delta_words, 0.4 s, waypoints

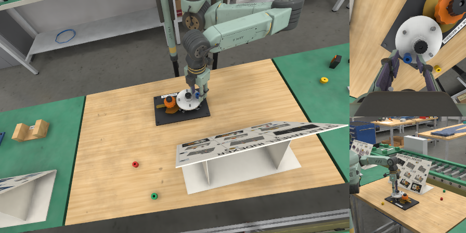R 15 594 442, 0 100 0, -72 0 70, 43. Base. Camera 674, -12 86 49, 99 14 0

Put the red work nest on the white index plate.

R up 20 open 1
